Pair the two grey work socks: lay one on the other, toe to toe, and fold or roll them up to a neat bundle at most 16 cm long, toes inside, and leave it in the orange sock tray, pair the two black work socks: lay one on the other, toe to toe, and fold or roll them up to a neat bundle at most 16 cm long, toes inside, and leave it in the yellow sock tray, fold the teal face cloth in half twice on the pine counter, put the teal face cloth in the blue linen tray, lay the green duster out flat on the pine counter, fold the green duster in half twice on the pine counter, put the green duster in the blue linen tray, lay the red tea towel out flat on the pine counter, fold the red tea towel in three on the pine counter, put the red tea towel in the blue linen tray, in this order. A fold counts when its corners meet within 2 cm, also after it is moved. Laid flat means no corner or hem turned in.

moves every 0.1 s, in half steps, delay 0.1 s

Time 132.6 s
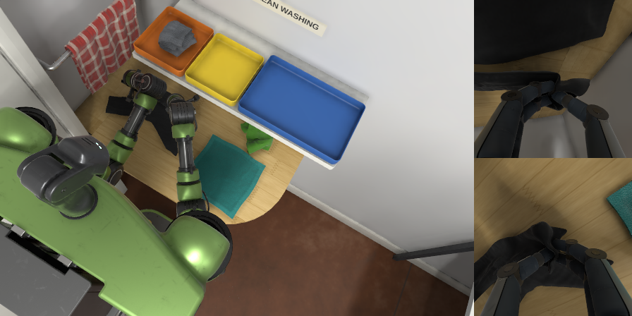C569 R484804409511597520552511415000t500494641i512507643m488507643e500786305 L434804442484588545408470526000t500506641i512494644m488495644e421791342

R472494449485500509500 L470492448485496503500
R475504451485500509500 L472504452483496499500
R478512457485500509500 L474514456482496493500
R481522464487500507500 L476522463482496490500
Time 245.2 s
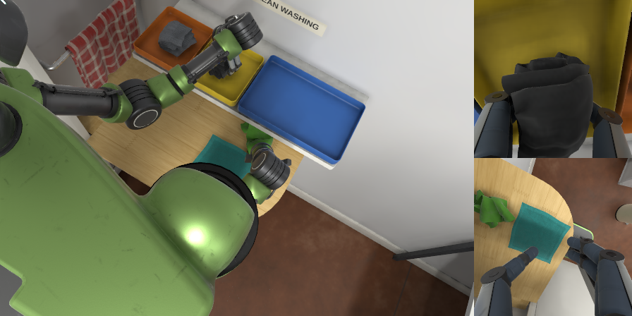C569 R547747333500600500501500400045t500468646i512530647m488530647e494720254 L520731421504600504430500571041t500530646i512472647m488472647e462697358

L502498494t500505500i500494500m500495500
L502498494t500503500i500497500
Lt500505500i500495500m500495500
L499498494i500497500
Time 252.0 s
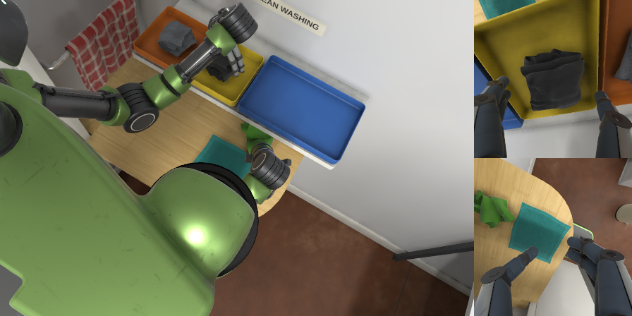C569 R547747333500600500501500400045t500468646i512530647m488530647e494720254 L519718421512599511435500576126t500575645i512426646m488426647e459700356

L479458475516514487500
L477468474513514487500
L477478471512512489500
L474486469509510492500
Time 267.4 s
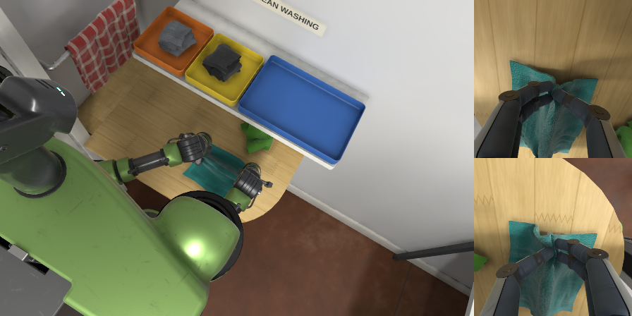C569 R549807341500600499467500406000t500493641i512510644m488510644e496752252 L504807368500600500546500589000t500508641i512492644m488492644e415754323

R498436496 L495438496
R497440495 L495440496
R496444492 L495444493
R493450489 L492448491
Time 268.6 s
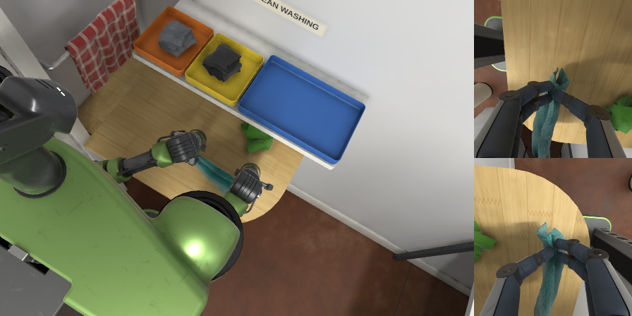C569 R543785330500600500467500406000t500493641i512510644m488510645e490749243 L498785357500600500546500589000t500508641i512492644m488492644e409754321

R470498448 L469498449
R470500448 L469500449
R471498450 L472500452
R474498456 L473500454
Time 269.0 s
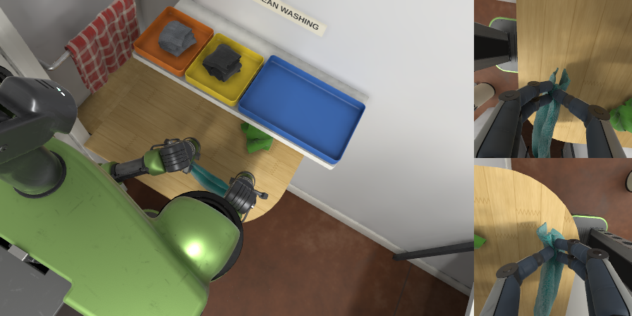C569 R538785322500600500467500406000t500493641i512510644m488510645e484746235 L494784349500600500546500589000t500508641i512492644m488492644e403754320

R479498462 L478500464
R484500472 L481500472
R490500481
hold
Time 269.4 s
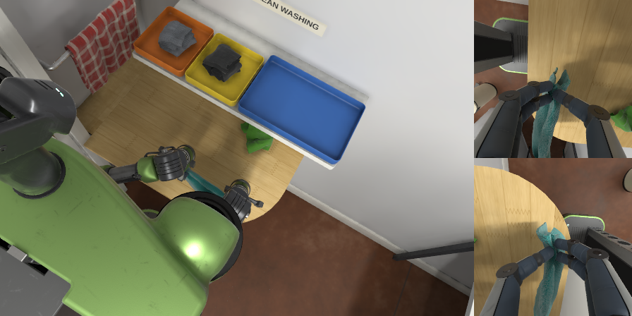C569 R535784317500600500467500406000t500493641i512510644m488510645e480743231 L490785344500600500546500589000t500508641i512492644m488492644e400753320

hold
L498498499
hold
hold
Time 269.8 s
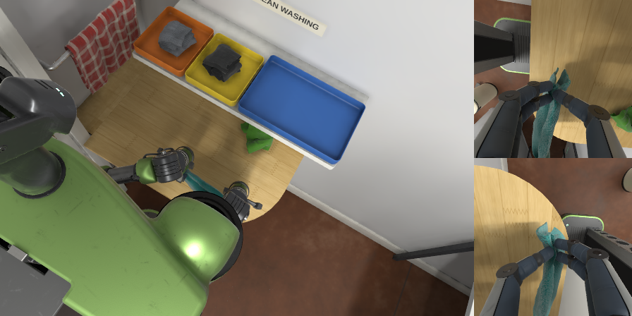C569 R535785316500600499467500406000t500493641i512510644m488510645e480742230 L490785343500600500546500589000t500508641i512492644m488492644e400753320

hold
hold
hold
hold
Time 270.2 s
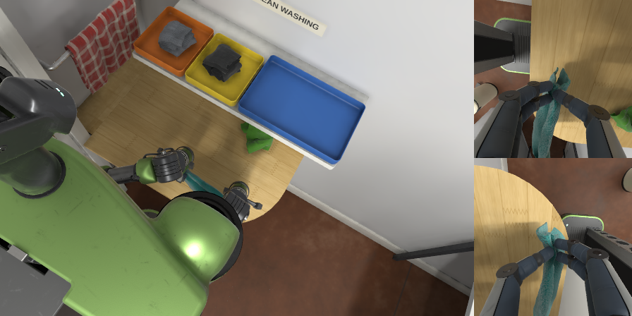C569 R535785316500600499467499406000t500493641i512510644m488510645e480742230 L490784343500600500546500589000t500508641i512492644m488492644e400753320

hold
hold
hold
hold
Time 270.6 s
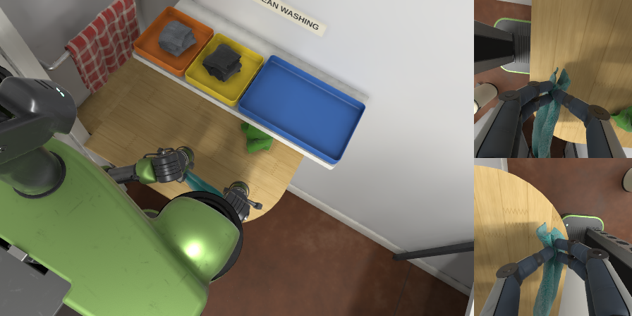C569 R535785316500600499467499406000t500493641i512510644m488510645e480742230 L490784343500600500546500589000t500508641i512492644m488492644e400753320

hold
hold
hold
hold
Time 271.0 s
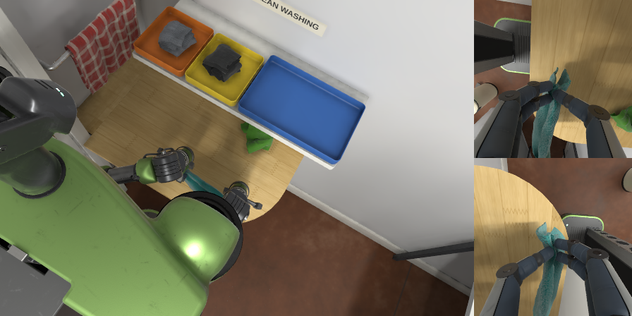C569 R535785316500600499467499406000t500493641i512510644m488510645e480742230 L490784343500600500546500589000t500508641i512492644m488492644e400753320

hold
R500506500 L498506499
R500512500 L498512499
R500522500 L499522502
R502528501 L500528503
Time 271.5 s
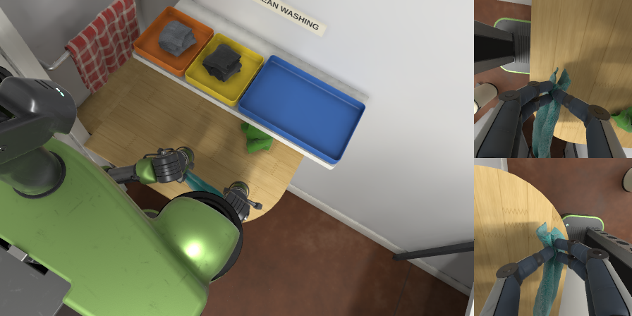C569 R535785316500600499467499406000t500493641i512510644m488510645e480742230 L490785343500600500546500589000t500508641i512492644m488492644e400753320

R502534504 L501534506
R505534509499500502500 L504536508499500502500
R509534518 L509534518496500502500
R515530525495500503500 L514532527495500503500
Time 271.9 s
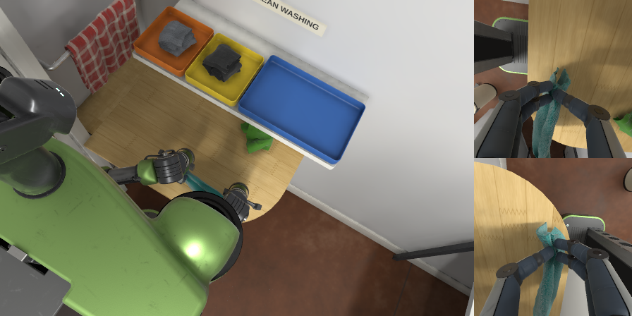C569 R535791317500600499467499406000t500493641i512510644m488510645e481743231 L491791344500600500546501589000t500508641i512492644m488492644e399753320

R519528534495500503500 L518528535493500505500
R521526538492500504500 L519528536493500505500
R521526538492500504500 L519528536492500504500
R521526535 L519528536493500502500
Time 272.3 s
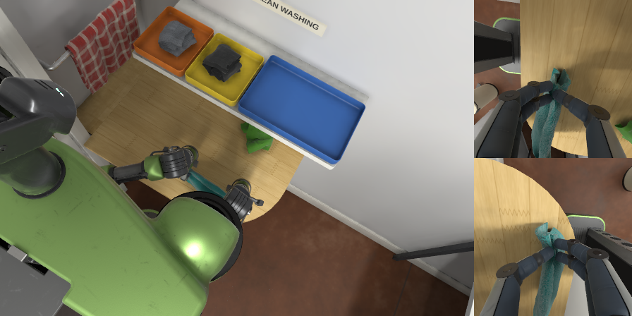C569 R538795321498600496467496406000t500493641i512510645m488510645e484746236 L493795348497600496546505589000t500508641i512492644m488492644e403754320

R519526534495500503500 L518526535493500502500
R518528532495500503500 L516526534495500503500
R518528532493500505500 L516526534495500503500
R519528534493500505500 L518528532495500503500
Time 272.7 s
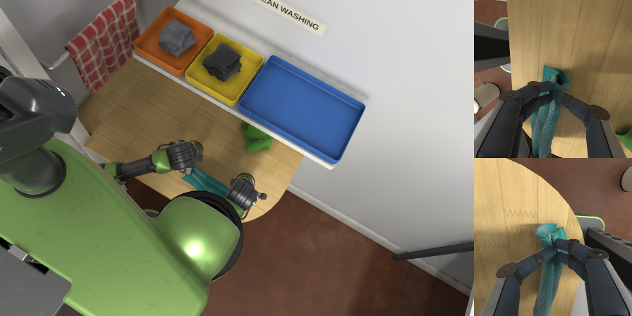C569 R541800327496600492467491406000t500493641i512510645m488510645e491750244 L496800354495600492546509588000t500508641i512492644m488492644e409754321

R519526534492500504500 L519528534495500503500
R519526534t500520489 L519528534495500503500
R518526532496500502500 L516528534
R519528531496500502500 L516528531496500502500
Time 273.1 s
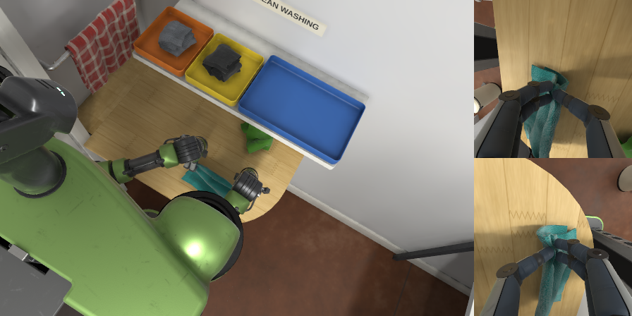C569 R544804332494599488467487406000t500493641i512510645m488510645e495752250 L499804359493599489546513588000t500508641i512492644m488492644e413754322

R517528529 L515528533
R517528529i500480491 L516528531497500500500
R516530531497500500500 L516528531497500500500
R517530529m500481491 L516528531
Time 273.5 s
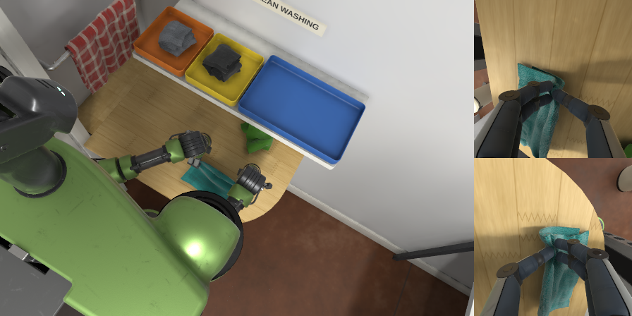C569 R547809338493599486467485407000t500493641i512510645m488510645e499753257 L502809365492599487545515588000t500508641i512492644m488492644e419753325

R517526529499500502500t500520488i500480490 L514526530499500502500
R515524525499500502500 L514524527499500502500
R512518520 L511520522
R507514513 L506514515
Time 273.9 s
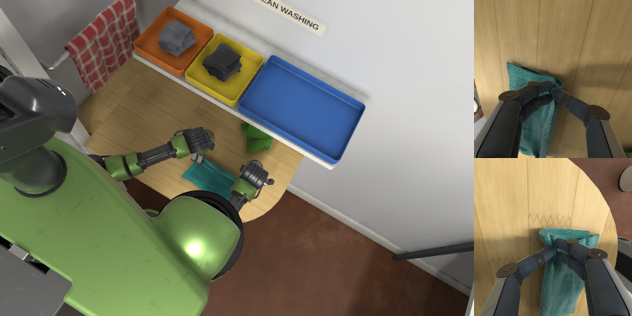C569 R550813342492599485467483407000t500493641i512510645m488510645e502754262 L505813369491599485545517587000t500508641i512492644m488492644e423753327

R504508508 L504508508
hold
L499500502500500500500
L497500500
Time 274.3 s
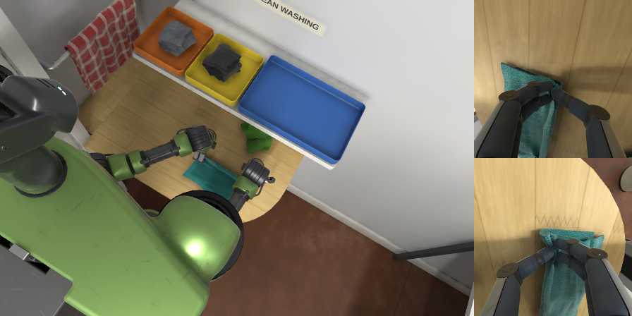C569 R551815344492598485467483407000t500493641i512510645m488510645e503754263 L506815371491599485545517587000t500508641i512492644m488492644e424753328

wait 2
R500498503501500498500t500518491i500483492m500483492 L500500503501500498500t500482491i500515493m500516493
R503498505505500497500t500507497i500492496m500493496 L501498506505500497500t500493497i500506497m500506497
R504498508507500495500t500491503i500506501m500506501 L504498508507500495500t500509503i500493501m500492501
R505500509508500496500t500488504i500508501m500508501 L504498508509500495500t500512504i500491502m500490502
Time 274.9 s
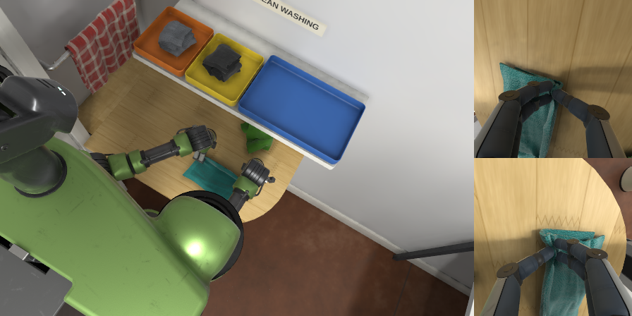C569 R551815345492599486467484407001t500493642i512511645m488511645e503754263 L506815372492599486546516588000t500508642i512491644m488491645e424753328

R505500509508500496500t500482504i500513501m500514502 L505500509509500495500t500518504i500485502m500485502
R505500509509500495500t500490502i500507501m500507501 L505500509509500495500t500509502i500492502m500492501
R505498509509500495500t500492501i500507501m500507501 L505500509508500496500t500507501i500492501m500493501
R504498511509500495500i500504500m500504500 L504500511508500496500t500503500m500496500
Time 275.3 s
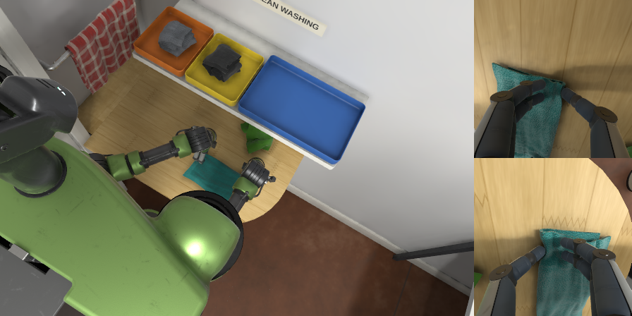C569 R552815346494599490467489406027t500477646i512521646m488521646e503754262 L507815373494599490546511588027t500523646i512479646m488478647e423753327

R504498511509500495500t500496500i500505500m500505500 L504498511509500495500t500504500i500495500m500495500
R504500511509500495500 L505498509508500494500m500497500
R504500511508500494500t500496500i500504500m500504500 L505498509508500494500t500504500i500496500m500496500
R504500511507500495500i500503500m500504500 L505498509509500495500
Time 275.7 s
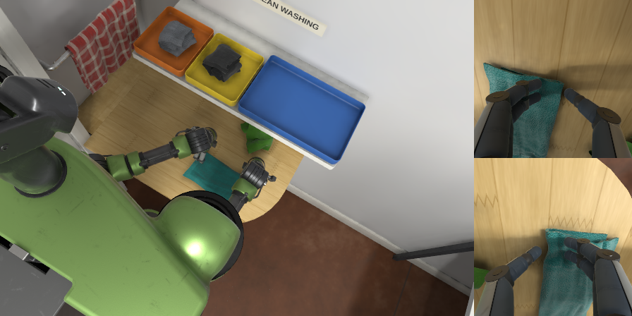C569 R553815348497600495467495406037t500472646i512526647m488526647e502754261 L508815375497600495546506589037t500527646i512474647m488474647e423753327

R505498509507500495500t500496500i500504500m500504500 L505500509508500496500t500504500i500496500m500496500
R507498511508500496500m500503500 L504500511507500498500t500503500m500497500
R507498511t500496500i500504500m500504500 L506500512t500504500i500496500m500496500
R507500511 L506500512503500497500
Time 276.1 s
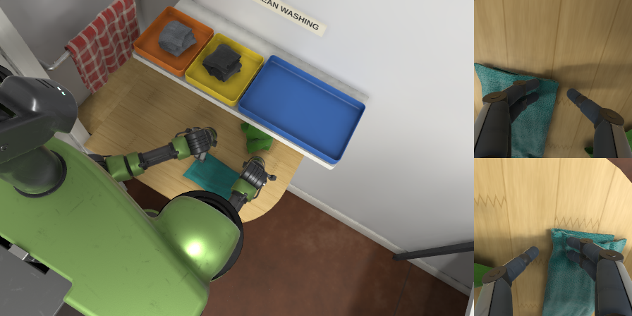C569 R554815350500600499467499406044t500469646i512530647m488530647e502754261 L509815377499600499546501589044t500531646i512470647m488470647e422753327

R506500512 L507500511
R506500512 L505500509
R506500512 L507498511
R505500509 L504498511
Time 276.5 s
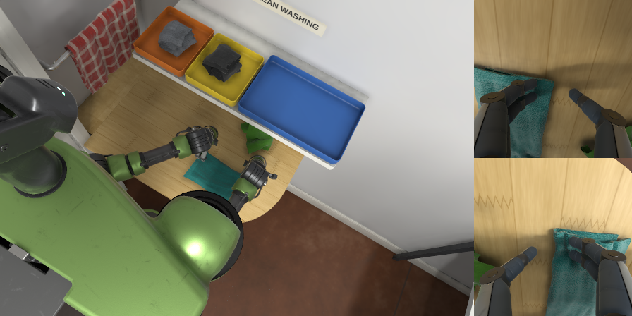C569 R555815352500600500467500406050t500466646i512533647m488533647e503754263 L510815379500600500546500589049t500534646i512467647m488467647e424753328

Ri500501500
R500498503
hold
hold
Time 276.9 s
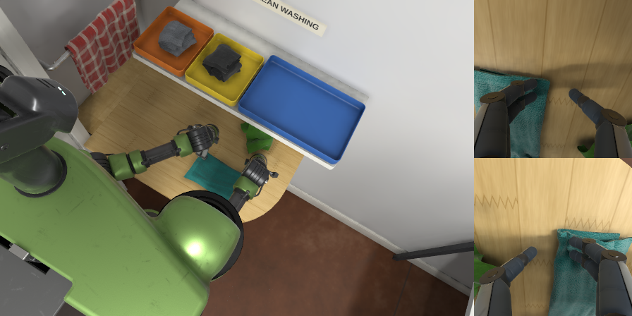C569 R556815353500600500467500406050t500466646i512533647m488533647e504754264 L511815380500600500546500589049t500534646i512467647m488467647e424753328

R500492503t500505500i500496500m500496500 L502492501t500495500i500505500m500504500
R502484504i500495500m500495500 L502484504m500505500
R502474504t500506500i500495500m500495500 L502474504t500495500i500505500m500505500
R500468503t500506500i500495500m500495500 L500468503t500494500i500506500m500505500
R497466495501500498500i500495500m500495500 L497466495503500500500t500498500i500501500m500501500
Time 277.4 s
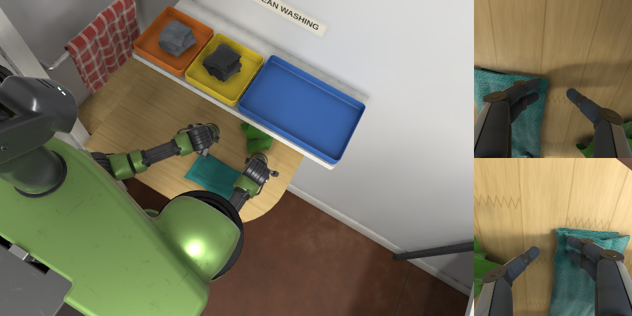C569 R556813354500600500467500406040t500472646i512529647m488529647e504754264 L511813381500600500546500589040t500529646i512472647m488472647e425752328

R491466485504500498500t500503499i500497499m500497499 L490466484504500498500t500491497i500507498m500507498
R481468472505500497500t500511497i500492498m500492498 L481470469505500497500t500498500i500502500m500503500
R476472460507500498500t500504499i500498499m500498499 L471472456505500497500t500493498i500505499m500505499
R469476452507500498500t500507498i500495499m500495499 L466478447507500498500t500502501i500499501m500500501
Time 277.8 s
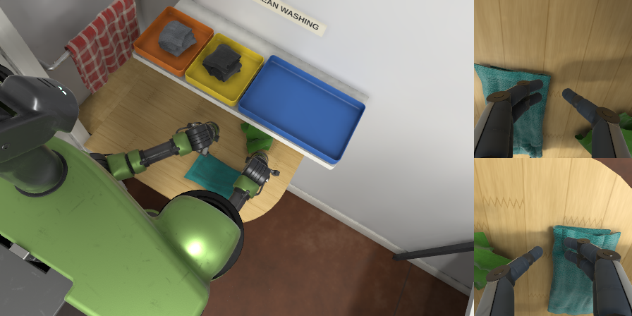C569 R555808352501600502467502406026t500480644i512523646m488522645e501754260 L510808378501600502546498589029t500523645i512477646m488477646e421753326

R468482448507500498500t500495501i500501501m500502501 L464482443507500498500
R468488448 L466488444
R469494449504500498500t500494502i500502501 L467492445504500498500
R471498450 L470498448
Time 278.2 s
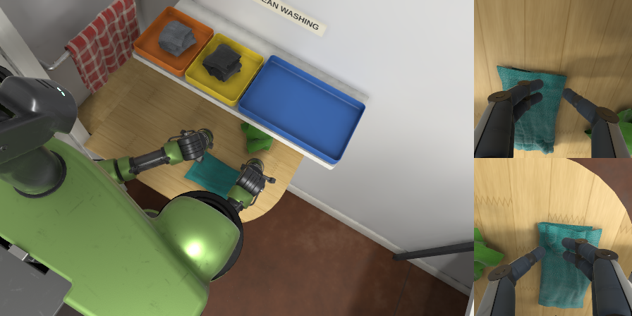C569 R551805345502600505467506406027t500478645i512522646m488523646e497752253 L505805371502600505546494589030t500524645i512477647m488477647e415754323

R471502450 L469502449
R474502453 L474504453
R474506456 L473506457
R478506464 L479506465
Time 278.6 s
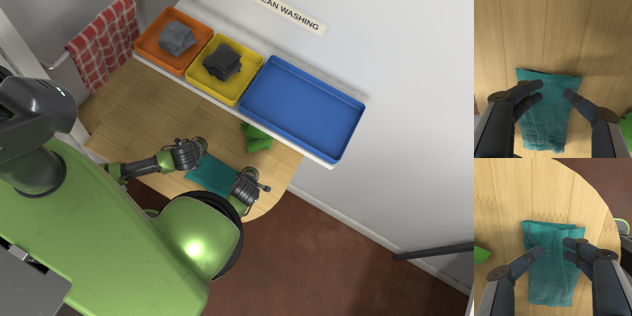C569 R546806337503600506467507406031t500475646i512523646m488523646e490750244 L501806362503600506546493588031t500524645i512477647m488477647e407754320

R483506473 L483506473
R490504484
hold
L498500496
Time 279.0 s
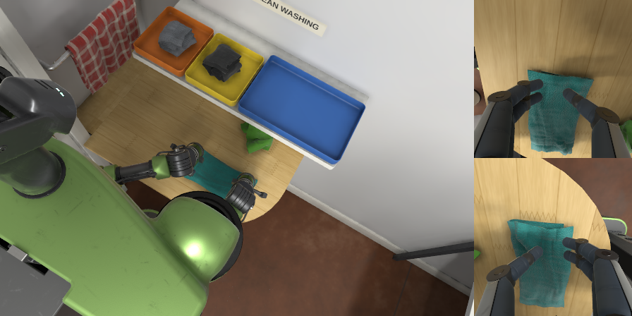C569 R544807333503600506467507406031t500475646i512523646m488523646e488749241 L498806358503600506546493588031t500524645i512477647m488477647e404754320

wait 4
R498498499
L500500500
hold
hold
hold
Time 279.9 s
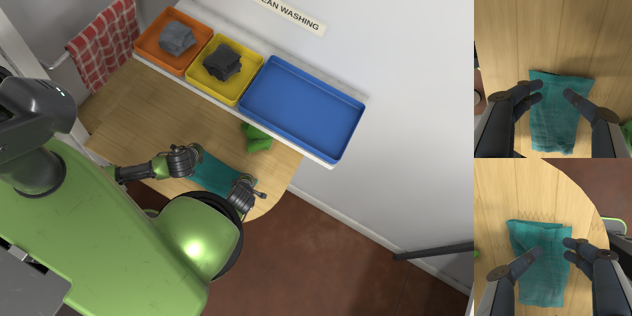C569 R544807332503600506467507406031t500475646i512523646m488523646e488748241 L498807358503600506546493588031t500524645i512477647m488477647e405754320

R498502499 L498502496
R497506497 L498506493
R495514496 L498514490
R494520498 L497520487
R494524498 L496526486
R496528499 L496530486
